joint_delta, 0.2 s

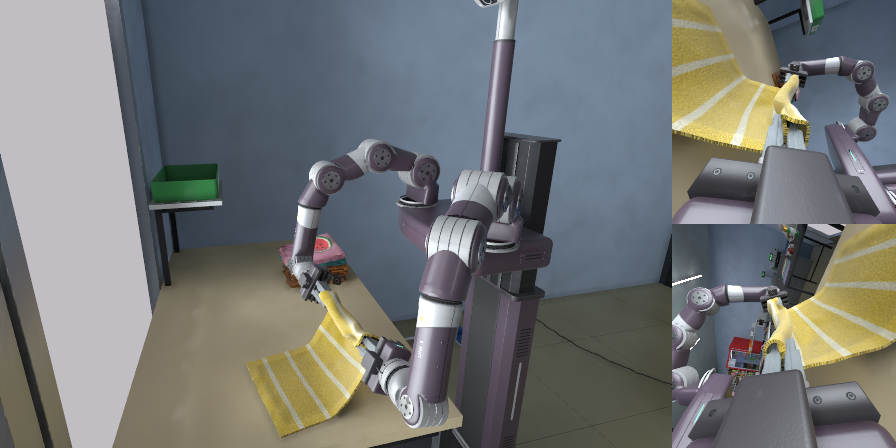R joints -3 71 27 71 -96 -86 74, 420 51 131, -13 99 -9, 45 -2 -89, 8. L joints 42 76 21 66 -126 -95 76, 395 250 130, 11 -99 -8, -45 -12 88, 8. Torso joints 792. Base. Camera 665 966 639, -26 -92 -30, -96 28 0

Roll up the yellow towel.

R500516470521502497750498 L501507478519499505757498 B500500500
